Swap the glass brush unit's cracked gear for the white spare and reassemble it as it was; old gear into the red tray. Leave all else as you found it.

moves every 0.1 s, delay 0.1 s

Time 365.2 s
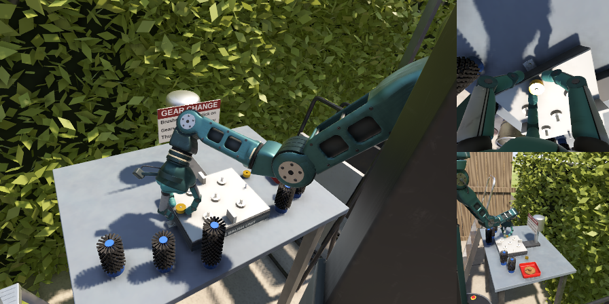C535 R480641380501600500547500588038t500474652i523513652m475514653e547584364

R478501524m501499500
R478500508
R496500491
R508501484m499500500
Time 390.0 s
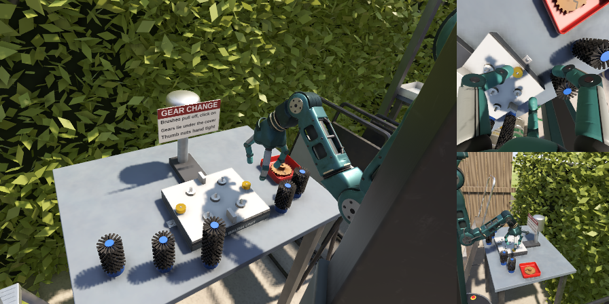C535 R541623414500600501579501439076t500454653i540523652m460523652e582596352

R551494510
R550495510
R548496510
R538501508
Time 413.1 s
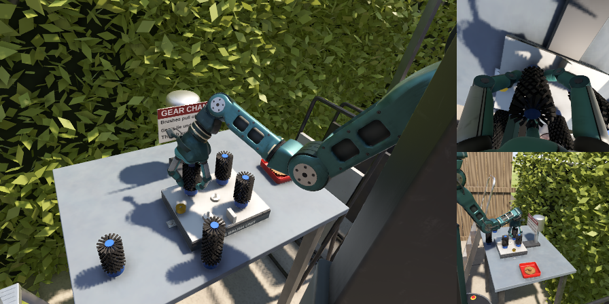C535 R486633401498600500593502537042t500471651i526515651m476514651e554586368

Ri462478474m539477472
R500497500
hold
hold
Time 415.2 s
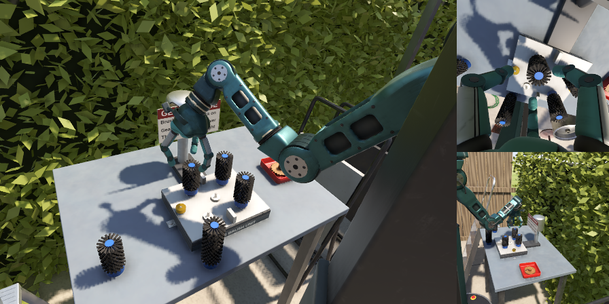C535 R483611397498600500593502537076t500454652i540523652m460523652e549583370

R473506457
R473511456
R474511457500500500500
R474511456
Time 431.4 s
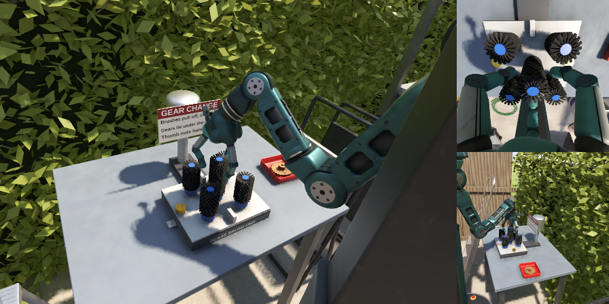C535 R504612397499600501600501503068t500458652i536521653m463521652e564592362

R491468494
R482466488
R471470482
R464475477499500499500
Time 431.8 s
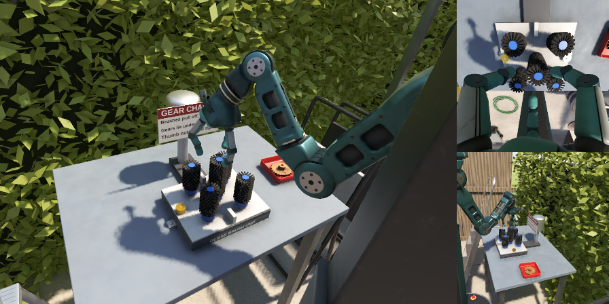C535 R501600395499600501600501503069t500457652i537521652m463522653e557588366

R462479475
R464480476
R470483480
R478487485
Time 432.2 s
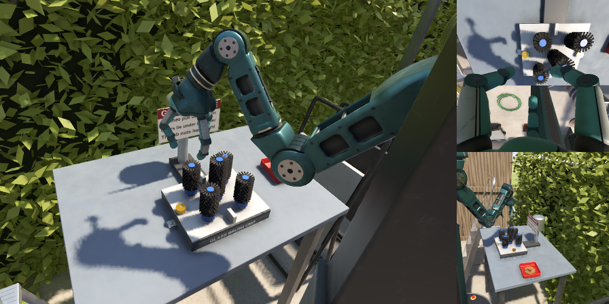C535 R485590385500600500600500503069t500457652i537521652m463522653e543581365

R488493492
hold
R500500500
hold
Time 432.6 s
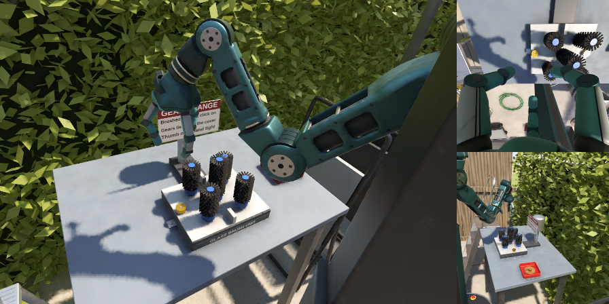C535 R479586381500600500600500503069t500457652i537521652m463522653e537577364

hold
hold
hold
hold
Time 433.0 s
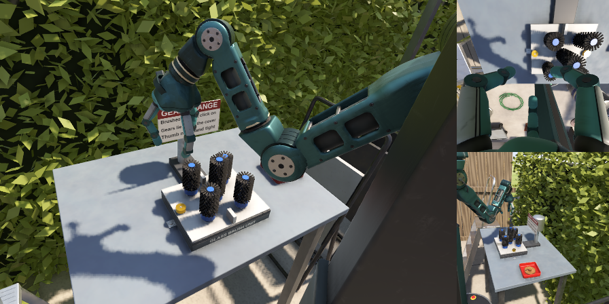C535 R479586381500600500600500503069t500457652i537521652m463522653e537578364

hold
hold
hold
hold
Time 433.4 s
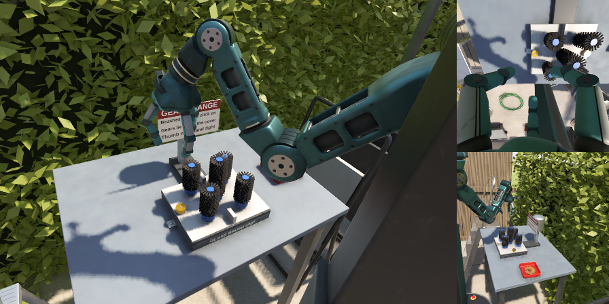C535 R479586381500600500600500503069t500457652i537521652m463522653e538578364

done
